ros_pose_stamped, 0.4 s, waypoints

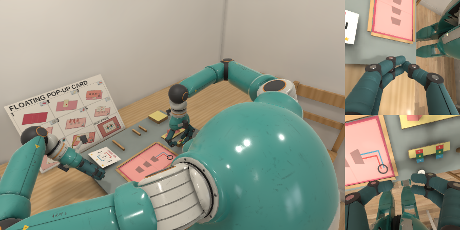R 332 -104 920, 0 -3 -100, -14 -99 3, 30, tips 0 -25 130, 12 22 131, -12 22 131. L 399 230 946, -37 -50 -78, -91 1 42, 0, tips 0 7 145, 12 -3 146, -12 -3 146. Base. Camera -159 411 1528, 60 -58 -55, -71 -70 -3
right_pose: {position: {x: 0.3317, y: -0.1035, z: 0.9201}, orientation: {x: 0.997, y: -0.072, z: 0.003, w: 0.015}}
right_gripper: {position: 0.0301}
right_thumb: {thumb_x: 0.0000, thumb_y: -0.0251, thumb_z: 0.1297}
right_index: {index_x: 0.0115, index_y: 0.0219, index_z: 0.1309}
right_middle: {middle_x: -0.0115, middle_y: 0.0221, middle_z: 0.1309}
left_pose: {position: {x: 0.3985, y: 0.2300, z: 0.9463}, orientation: {x: 0.704, y: -0.630, z: 0.031, w: 0.327}}
left_gripper: {position: 0.0000}
left_thumb: {thumb_x: 0.0000, thumb_y: 0.0067, thumb_z: 0.1446}
left_index: {index_x: 0.0115, index_y: -0.0026, index_z: 0.1458}
left_middle: {middle_x: -0.0115, middle_y: -0.0031, middle_z: 0.1460}
base: {forward: 0.0000, left: 0.0000, turn_left: 0.000}

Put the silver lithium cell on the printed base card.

right_pose: {position: {x: 0.3175, y: -0.1368, z: 0.9184}, orientation: {x: 0.957, y: -0.288, z: 0.003, w: 0.014}}
right_gripper: {position: 0.0283}
right_thumb: {thumb_x: 0.0000, thumb_y: -0.0232, thumb_z: 0.1297}
right_index: {index_x: 0.0115, index_y: 0.0224, index_z: 0.1310}
right_middle: {middle_x: -0.0115, middle_y: 0.0219, middle_z: 0.1309}
left_pose: {position: {x: 0.3985, y: 0.2300, z: 0.9463}, orientation: {x: 0.703, y: -0.631, z: 0.029, w: 0.326}}
left_gripper: {position: 0.0001}
left_thumb: {thumb_x: 0.0000, thumb_y: 0.0056, thumb_z: 0.1437}
left_index: {index_x: 0.0115, index_y: -0.0014, index_z: 0.1456}
left_middle: {middle_x: -0.0115, middle_y: -0.0029, middle_z: 0.1458}
base: {forward: -0.0002, left: 0.0000, turn_left: 0.000}
